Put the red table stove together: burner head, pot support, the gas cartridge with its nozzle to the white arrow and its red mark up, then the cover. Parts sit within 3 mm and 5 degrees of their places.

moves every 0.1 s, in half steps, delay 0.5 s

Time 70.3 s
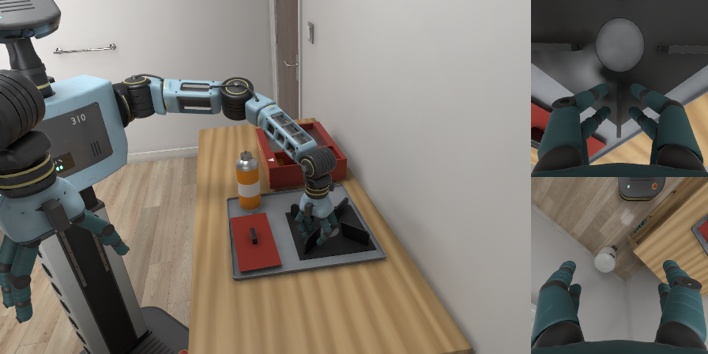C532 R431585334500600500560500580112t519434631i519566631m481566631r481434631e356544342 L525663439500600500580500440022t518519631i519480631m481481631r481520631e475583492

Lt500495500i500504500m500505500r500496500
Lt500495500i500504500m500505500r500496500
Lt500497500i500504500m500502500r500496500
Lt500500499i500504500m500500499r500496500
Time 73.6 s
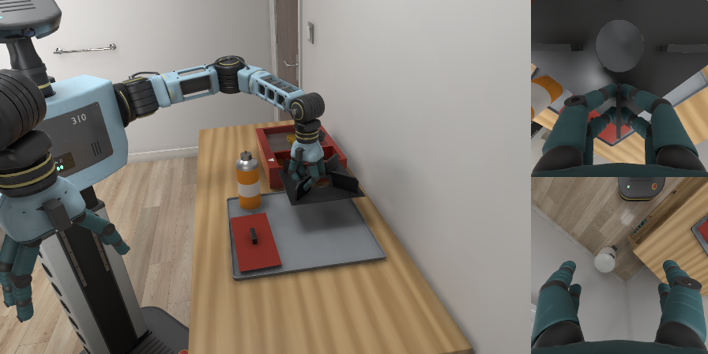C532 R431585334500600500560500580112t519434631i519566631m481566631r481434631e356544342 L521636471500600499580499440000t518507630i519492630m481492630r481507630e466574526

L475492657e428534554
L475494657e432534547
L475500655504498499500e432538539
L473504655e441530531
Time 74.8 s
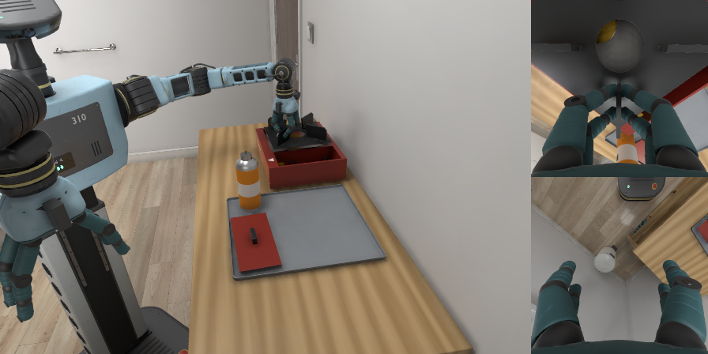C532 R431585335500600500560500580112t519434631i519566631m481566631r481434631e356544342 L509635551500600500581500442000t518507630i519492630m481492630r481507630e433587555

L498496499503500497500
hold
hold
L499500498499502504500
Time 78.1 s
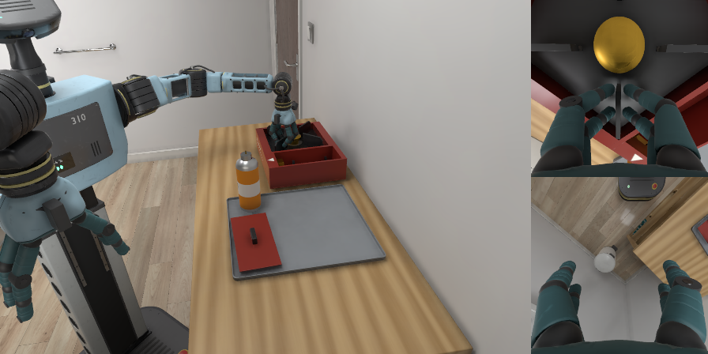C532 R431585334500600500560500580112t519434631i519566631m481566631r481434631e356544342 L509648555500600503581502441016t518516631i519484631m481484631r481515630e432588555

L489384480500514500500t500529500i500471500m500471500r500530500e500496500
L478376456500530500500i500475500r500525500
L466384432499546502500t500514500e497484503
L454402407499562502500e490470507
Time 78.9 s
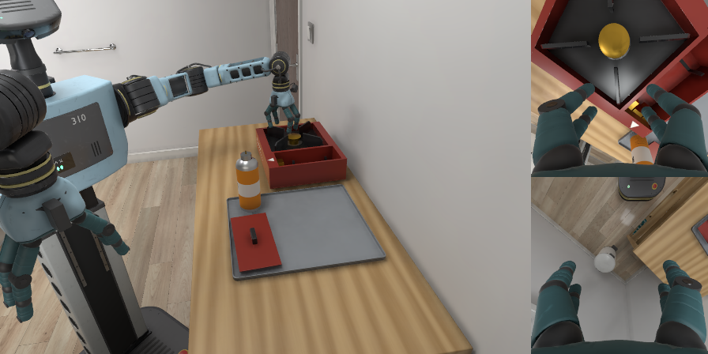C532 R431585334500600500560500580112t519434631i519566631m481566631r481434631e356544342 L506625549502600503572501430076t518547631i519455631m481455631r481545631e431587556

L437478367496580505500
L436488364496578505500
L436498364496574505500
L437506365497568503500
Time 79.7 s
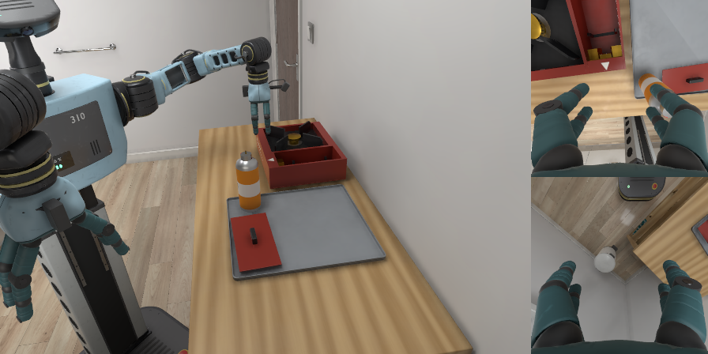C532 R431585334500600500560500580112t519434631i519566631m481566631r481434631e356543342 L487611504501600502486502401080t518548631i519452631m481452631r481548631e432576556

hold
L493500494
L496500499
hold
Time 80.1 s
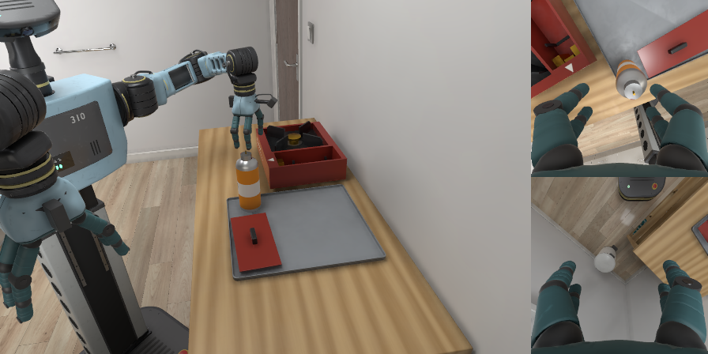C532 R431585334500600500560500580112t519434631i519566631m481566631r481434631e356543342 L479614488501600501463501407080t518548631i519452631m481452631r481548631e440576552

hold
hold
hold
L498500499
hold
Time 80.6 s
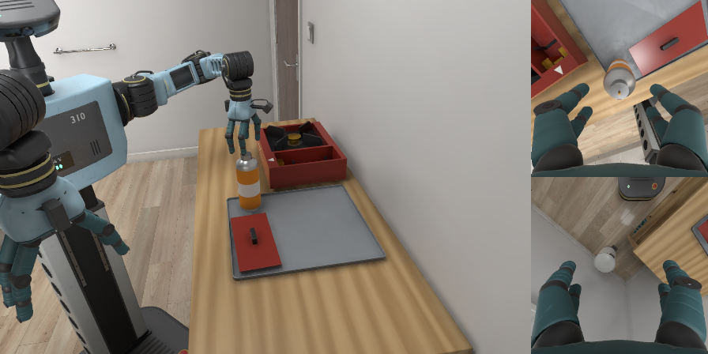C532 R431585334500600500560500580112t519434631i519566631m481566631r481434631e356543342 L478614486500600500462500408080t518548631i519452631m481452631r481548631e441576551

hold
L498524499e497506503
L498550501e494510505
L498576501500502500500e490506507
L496584501e493502504
L496580501
L496568501
L496542501
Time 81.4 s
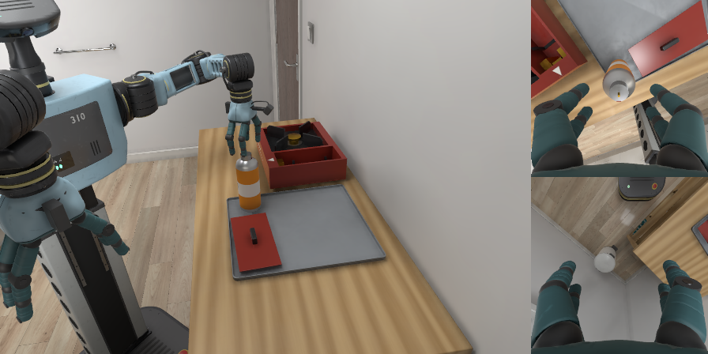C532 R431585334500600500560500580112t519434631i519566631m481566631r481434631e356544342 L479618486500600500462500407080t518548631i519452631m481452631r481548631e441576551

L496520501
hold
Lt500494500i500506500m500507500r500494500
Lt500488500i500512500m500513500r500488500
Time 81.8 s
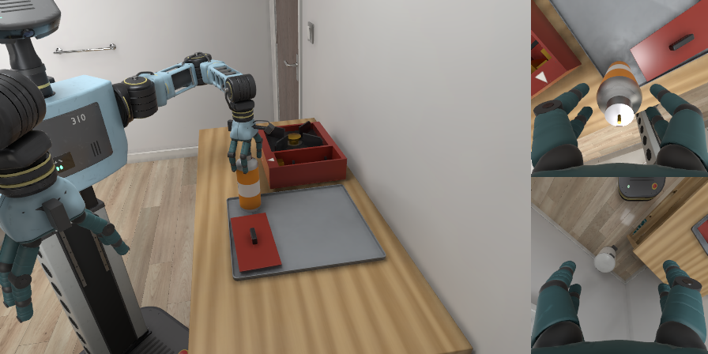C532 R431585334500600500560500580112t519434631i519566631m481566631r481434631e356544342 L479632486500600500461500408080t518548631i519452631m481452631r481548631e440577552

Lt500488500i500512500m500513500
Lt500488500i500512500m500512500r500488500
Lt500489500i500512500m500511500r500488500
Lt500498500i500505500m500506500r500495500
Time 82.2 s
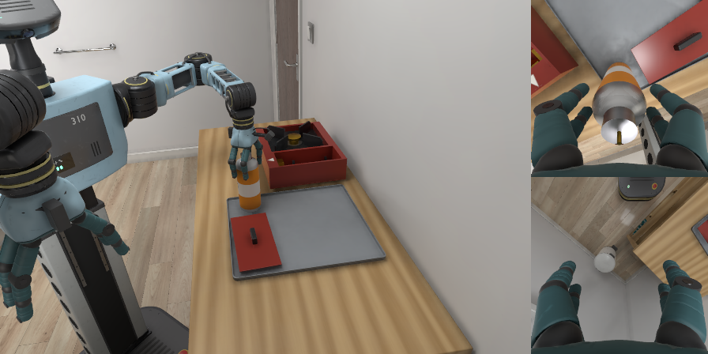C532 R431585334500600500560500580112t519434631i519566631m481566631r481434631e356544342 L478635486500600500461500408075t518545631i519454631m481455631r481546631e439577552

Lt500487497i500521495m500524495r500479495
Lt500475492i500538486m500540485r500462486
Lt500470490i500544481m500547480r500455481
Lt500471490
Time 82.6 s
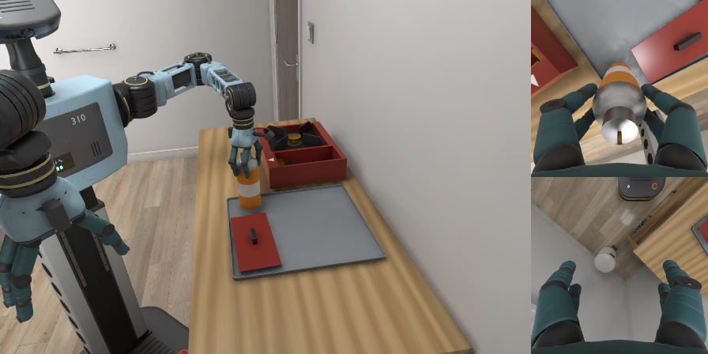C532 R431585334500600500560500580112t519434631i519566631m481566631r481434631e356544342 L478635486500600500461500408053t518534631i519465631m481464631r481535631e439577552

hold
hold
L509478496498490499500t499473491m500546480
L523460492498478499500
L551454484500454500500
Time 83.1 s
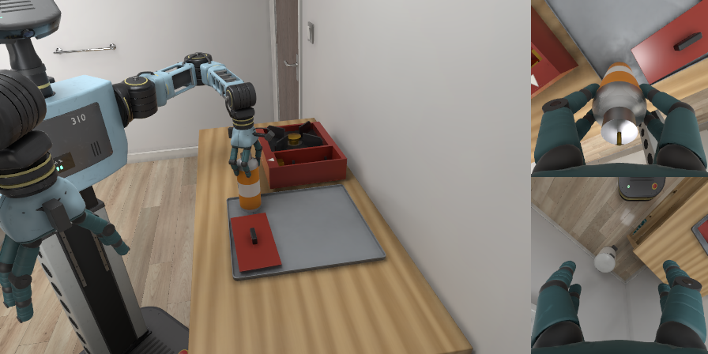C532 R431585334500600500560500580112t519434631i519566631m481566631r481434631e356544342 L478635486500600500461500408048t519532630i519467631m481466631r481533631e439577552

L573460478500434500500
L589474472500420500500
L596484470501416498500
L599490469501414498500
L601494467501414498500
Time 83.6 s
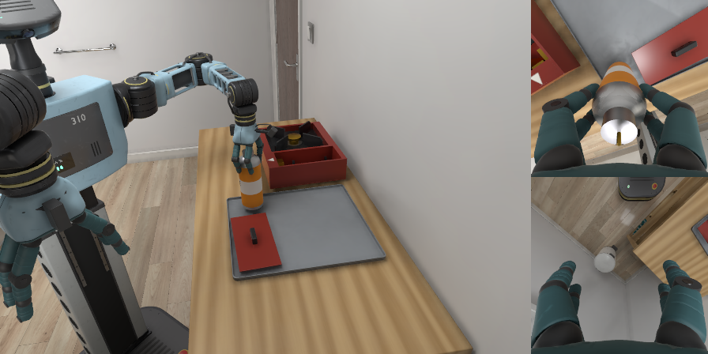C532 R431585334500600500560500580112t519434631i519566631m481566631r481434631e356544342 L482630485500600500472499404048t519532630i519467631m481466631r481533631e442577551

L604496466501414498500
L606500466501414498500
L610504466501416498500e560504416
L613508464501418498500
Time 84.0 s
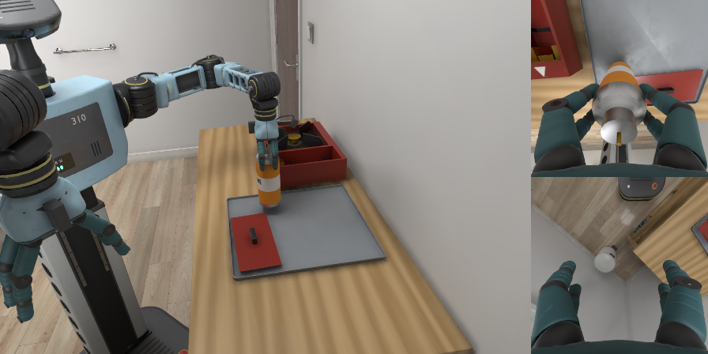C532 R432585334500600500560500580112t519434631i519566631m481566631r481434631e356544342 L499627480499600500520500402048t519532630i519467631m481466631r481533631e453578542

L612512466501428496500
L603516468501440496500
L578526475501460496500
L549534483501478496500t499479494i501534488m501536487r501466488
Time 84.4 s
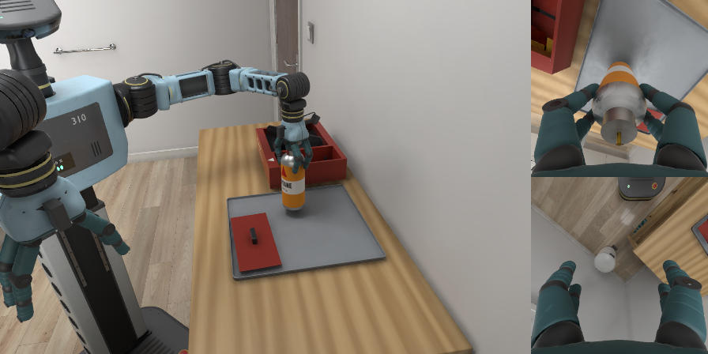C532 R431585334500600500560500580112t519434631i519566631m481566631r481434631e356544342 L520628474498600500569501428048t519532630i519467631m481466631r481533631e464580529

L523528494501490496500t500493499i500512498m500513498r500488498
Lt500501500i500499500m500499500r500501500
Lt500503500i500497500m500497500r500503500
Lt500505500i500495500m500495500r500505500
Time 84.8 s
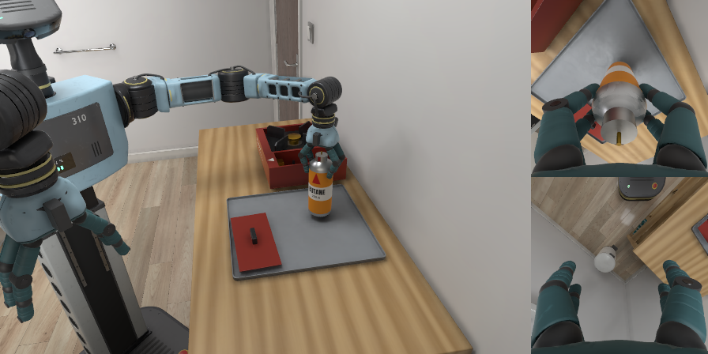C532 R432585334500600500560500580112t519434631i519566631m481566631r481434631e356544342 L535631469499600500588501453048t519532630i519467631m481466631r481533631e472581512

Lt500515500i500485500m500485500r500515500
Lt499517500m500487500r500516500
Lt499510500i500490500m500491500r500510500
Lm500498500r500503500
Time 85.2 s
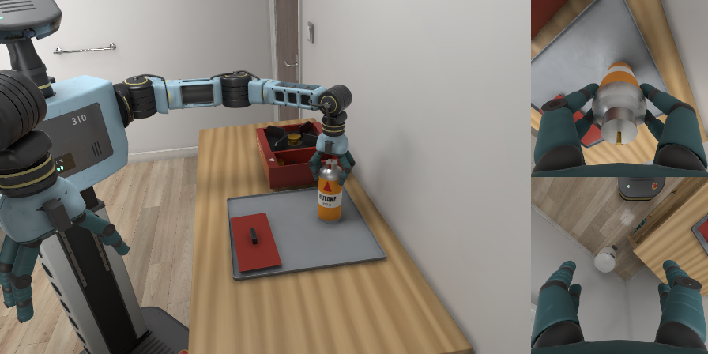C532 R431585334500600500560500580112t519434631i519566631m481566631r481434631e356544342 L539635468500600500590500457054t519535630i519465631m481463631r481536631e473582509

hold
Lt500499501
hold
Lt500499500
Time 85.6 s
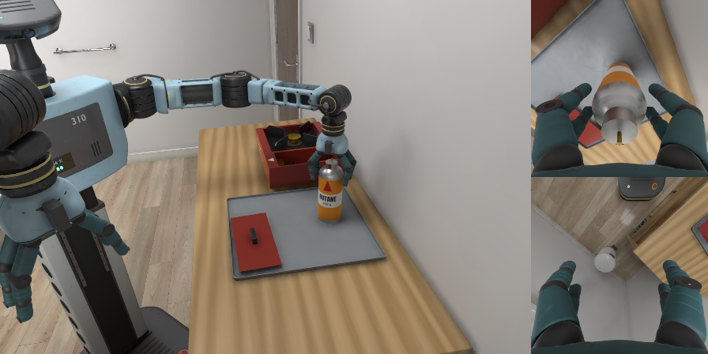C532 R431585334500600500560500580112t519434631i519566631m481566631r481434631e356544342 L539635468500600500590500457081t519550631i519452631m481452631r481549631e473582509

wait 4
L495498494517504499500t500512500i500488500m500488500r500511500
L493498490537510496500t500514500i500486500m500486500r500513500
L489500482557514492500
L485502479569516487500
L483504478573518480500
L483506480574518474500
L482508482572518469500
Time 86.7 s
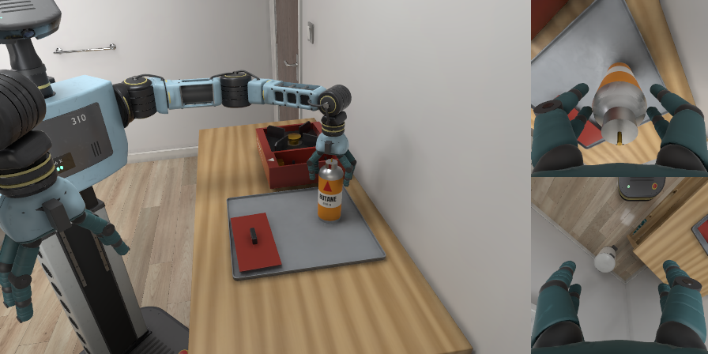C532 R431585335500600500560500580112t519434631i519566631m481566631r481434631e356544342 L539635468500600504590502456090t518553631i519447632m481447632r481553632e473582506

L482512482569518464500
L482516482566518459500
L482520482563518456500
L482524484560518451500e488524436
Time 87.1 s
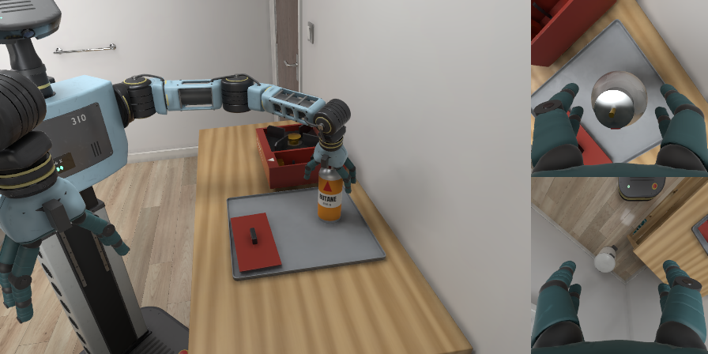C532 R431585334500600500560500580112t519434631i519566631m481566631r481434631e356544342 L537635466510590542586513450108t518562631i519438631m481438631r481562631e475582494

L482528484555518447500
L482538484552518442500
L482548484546518443500t500493500i500506500m500505500r500495500
L481556486535516452500t500487500i500512500m500511500r500489500
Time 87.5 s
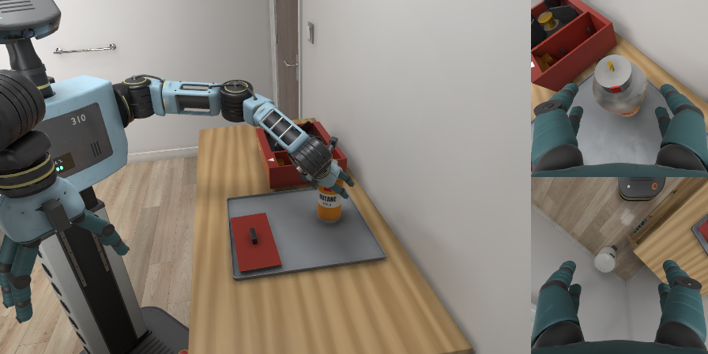C532 R431585334500600500560500580112t519434631i519566631m481566631r481434631e356544342 L535637463533562571584516447108t518562631i519438631m481438631r481562631e474585485

L484554489520512466500t500487500i500512500m500511500r500489500
L490538493509506482500t500495500i500510500m500510500r500490500
Lt500497500i500504499m500503499r500497499
Li500500499m500500499r500501500
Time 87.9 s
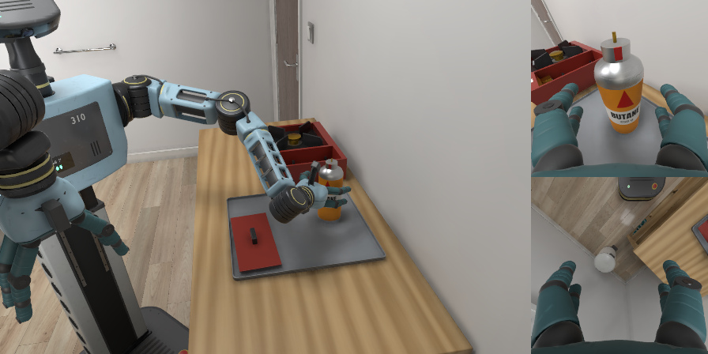C532 R431585334500600500560500580112t519434631i519566631m481566631r481434631e356543342 L533642461554522581582508443108t518562631i519438631m481438631r481562631e471593474

Lt500493501i500507501m500506501r500494501
Lt500499500i500502500m500501500r500499500
Li500501500m500502500r500498500
hold
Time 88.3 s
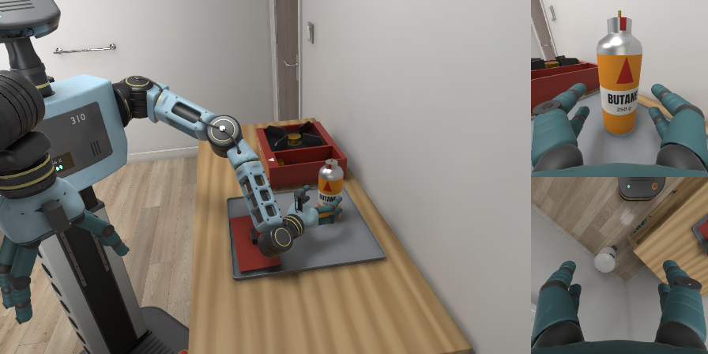C532 R431585334500600500560500580112t519434631i519566631m481566631r481434631e356543342 L531650458562500579579499438083t518550631i519451631m481450631r481550631e465602467

hold
L498498506
hold
hold
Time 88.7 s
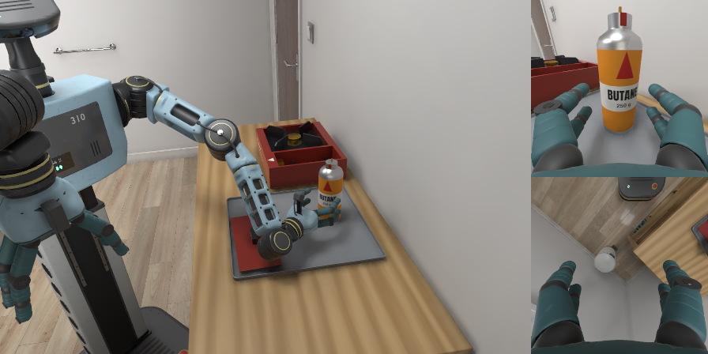C532 R431585334500600500560500580112t519434631i519566631m481566631r481434631e356543342 L531650458562500579579500438077t518547631i519453631m481452631r481548632e465602467

hold
hold
L509498513501494498500
L520496525502490499500
L525496535
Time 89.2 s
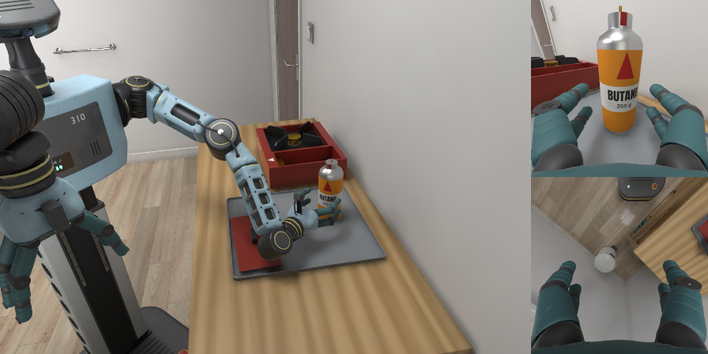C532 R431585334500600500560500580112t519434631i519566631m481566631r481434631e356543342 L531650459562500579579500438080t518548631i519452631m481452631r481548632e466602467

L521496533
L514498525
hold
hold
Lt500494500i500507500m500506500r500495499
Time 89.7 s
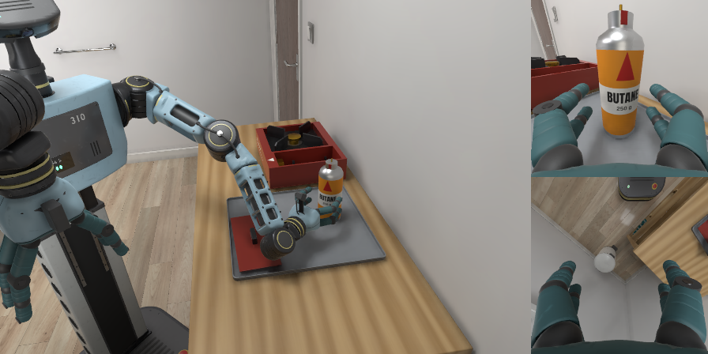C532 R431585334500600500560500580112t519434631i519566631m481566631r481434631e356543342 L533650461559499581581500441080t518548631i519452631m481452631r481548632e464604466

Lt500488500i500513500m500512500r500489499
Lt500488500m500512500r500489500
Lt500488500i500512500m500512500r500488500
Lt500499500i500501500m500501500r500499500
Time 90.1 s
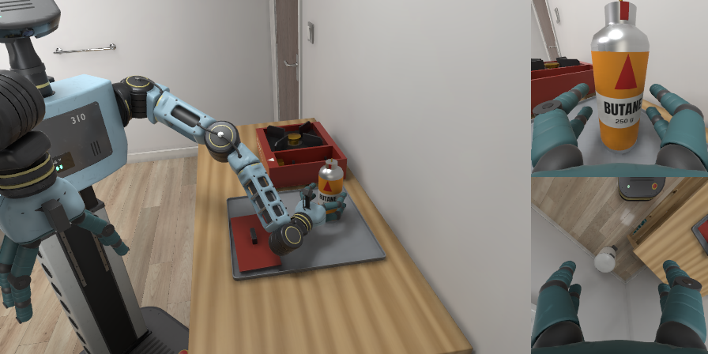C532 R431585334500600500560500580112t519434631i519566631m481566631r481434631e356543342 L536650465558499581581500442080t518548631i519452631m481452631r481548632e465604468

Lt500488498i500519497m500518497r500482497
Lt500476494i500537489m500536490r500465490
Lt500467490i500548481m500548482r500453482
Lm500546482r500455483
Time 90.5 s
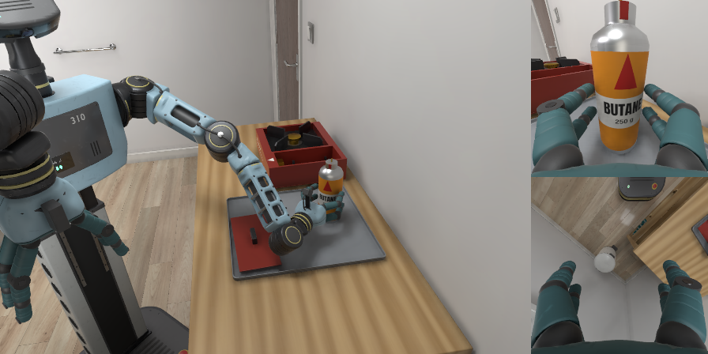C532 R431585334500600500560500580112t519434631i519566631m481566631r481434631e356543342 L536650465558499581581500442060t518538631i519461631m481461631r481539631e465604468

Lt500470491m500546482
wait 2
L498470501
L497440503498498499500
L499406512492490493500
L498390522482480489500
L496390534470466481500e523418521
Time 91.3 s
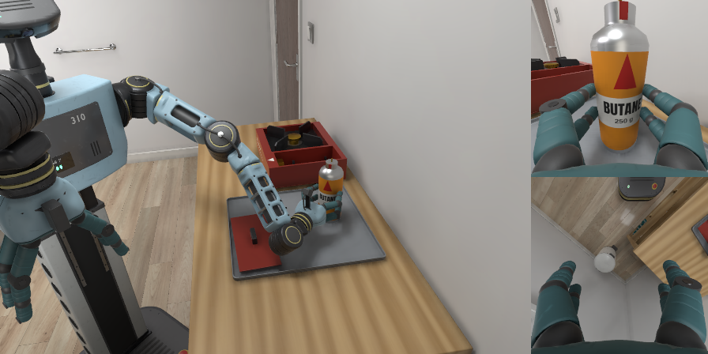C532 R431585334500600500560500580112t519434631i519566631m481566631r481434631e356543342 L536650465558499581581500442055t518535630i519464631m481463631r481536631e465604468

L497402545460456474500e516422511
L497418553455448470500e508426502
L498432558451444469500e507442506
L497444562447442468500e506452514
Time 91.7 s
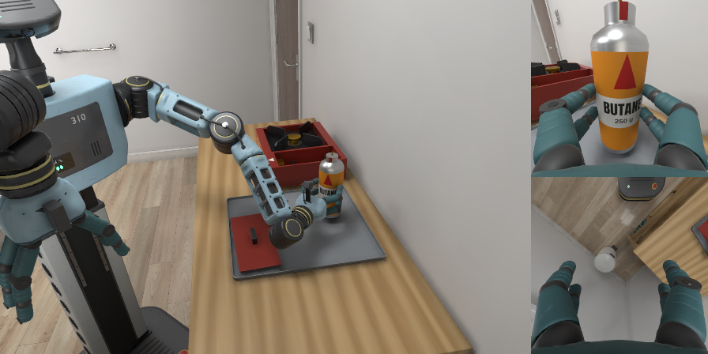C532 R431585334500600500560500580112t519434631i519566631m481566631r481434631e356543342 L536640465556501583583497444055t518535630i519464631m481463631r481536631e470594473

L496454563447442466500e508464523
L495462565447442466500e506468535
L495470565449442466500
L495476565447442468500
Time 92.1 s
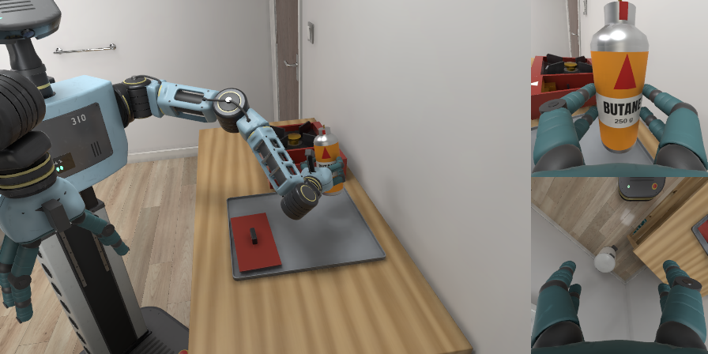C532 R431585334500600500560500580112t519434631i519566631m481566631r481434631e356544342 L536625473535515592592475469055t518535630i519464631m481463631r481536631e473581476

L495480567449442468500
L494486569449444468500
L494490571449444468500
L493496573449444468500
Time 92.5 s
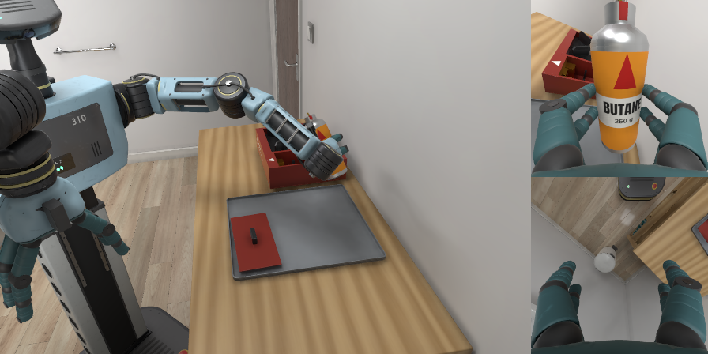C532 R431585334500600500560500580112t519434631i519566631m481566631r481434631e356544342 L535619484509540591588454512055t518535630i519464631m481463631r481535631e474574483

L493498573449442468500
L491504574449442466500
L490510576449444466500
L489518580447444466500
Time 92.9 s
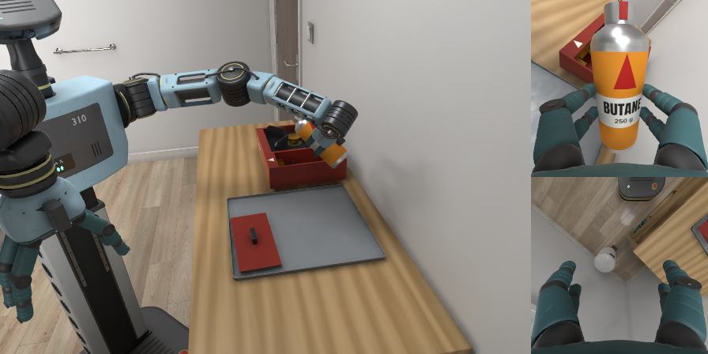C532 R431585334500600500560500580112t519434631i519566631m481566631r481434631e356544342 L535617496489570571563450559055t518535630i519464631m481463631r481535631e474571496

L490528585447444468500
L489544588451446469500
L488558590456452472500
L490562576468464480500
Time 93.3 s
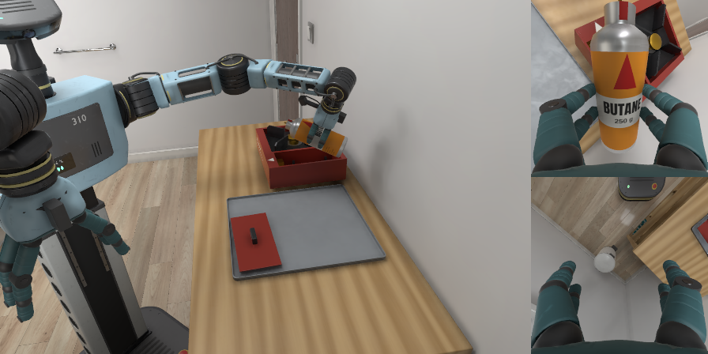C532 R431585334500600500560500580112t519434631i519566631m481566631r481434631e356544342 L534618507485588545534462586055t518535630i519464631m481463631r481535631e470570515

L492554556481478488500
L493534529
L495514511
hold
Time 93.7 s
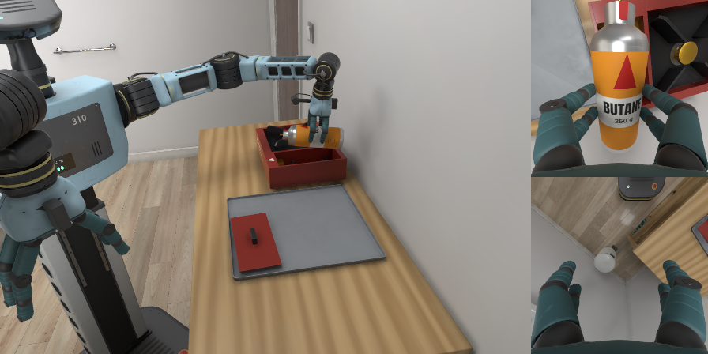C532 R431585335500600500560500580112t519434631i519566631m481566631r481434631e356544342 L533627522495599509494491599055t518535630i519464631m481463631r481535631e460575534

hold
hold
hold
hold
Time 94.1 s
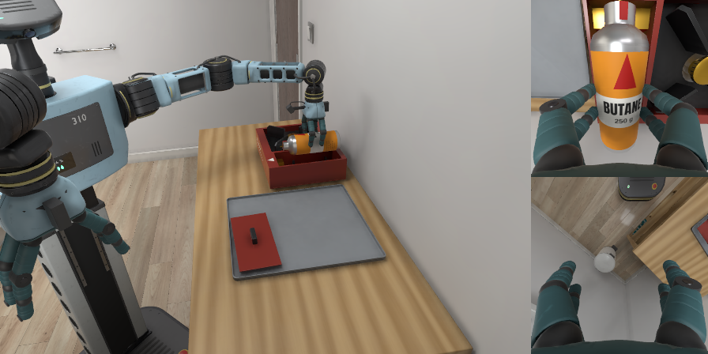C532 R431585334500600500560500580112t519434631i519566631m481566631r481434631e356544342 L533635529500600500484500599055t518535630i519464631m481463631r481535631e456578539

L497494497
L495494494
L495494496498500499500
hold
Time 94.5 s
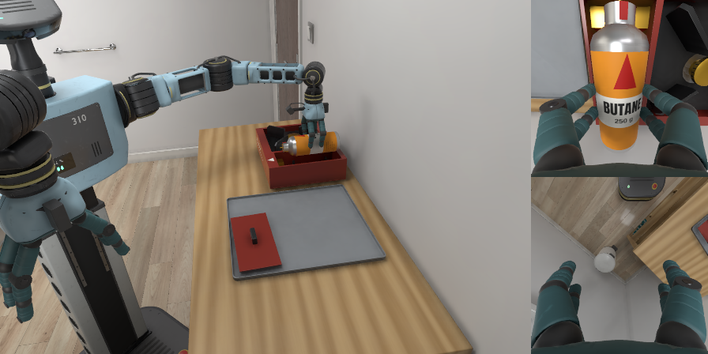C532 R431585334500600500560500580112t519434631i519566631m481566631r481434631e356544342 L533635530500600500484500599055t518535630i519464631m481463631r481535631e456578539

hold
L496496499
hold
L496498499502500499500
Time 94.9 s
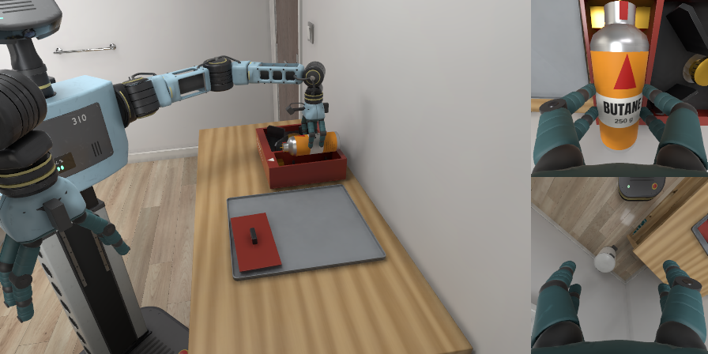C532 R431585334500600500560500580112t519434631i519566631m481566631r481434631e356544342 L532634529500600500484500599055t518535630i519464631m481463631r481535631e456578539

L494514498506500500500
L492532500508500500500
L494550500508500500500
L494556500
L496554499
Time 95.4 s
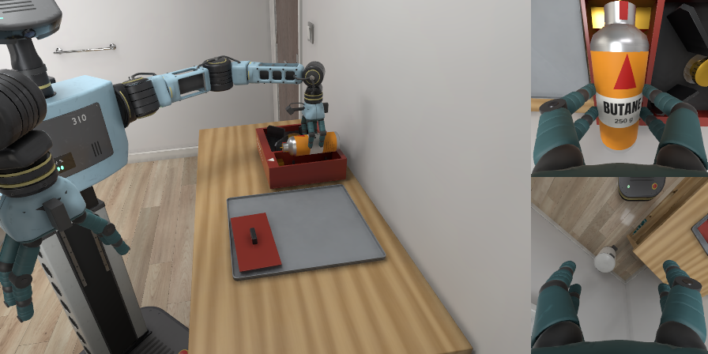C532 R431585334500600500560500580112t519434631i519566631m481566631r481434631e356544342 L532635529500600499484500599055t518535630i519464631m481463631r481535631e456578540

L496544499
L496532499
L496524501
L496512499
